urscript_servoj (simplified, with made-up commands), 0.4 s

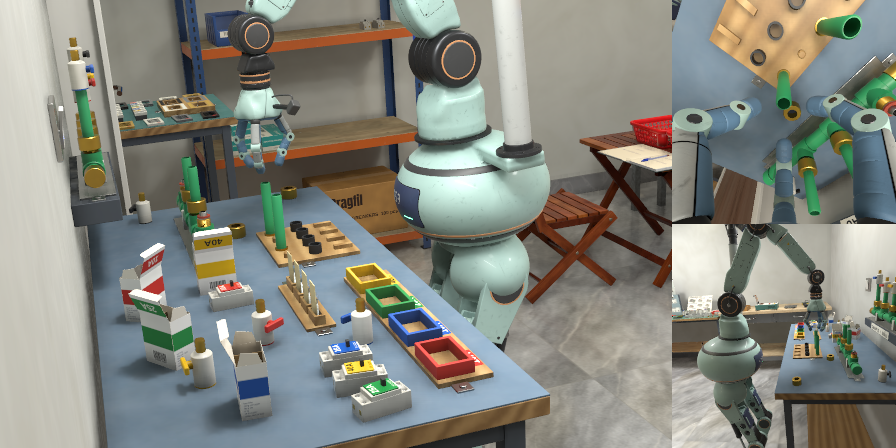R joints -7 16 120 -1 39 0, 409 50 161, 1 0 -100, 99 15 1, 49, tips 0 -32 146, 29 16 147, -28 16 146. Torso joints 319. Base. Camera 714 1767 574, -24 -92 -30, -96 27 -8
servoj([-0.1264, 0.2877, 2.0889, -0.0239, 0.6843, -0.0082])
rq_move(167)
set_thumb([0.000, -0.032, 0.146])
set_index([0.029, 0.016, 0.147])
set_middle([-0.028, 0.016, 0.146])
set_torso([0.319])
set_base([0.000, 0.000, 0.0000])

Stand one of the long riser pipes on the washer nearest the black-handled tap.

servoj([-0.1276, 0.3510, 2.1036, -0.0256, 0.6069, -0.0019])
rq_move(202)
set_thumb([0.000, -0.025, 0.145])
set_index([0.020, 0.012, 0.144])
set_middle([-0.021, 0.012, 0.145])
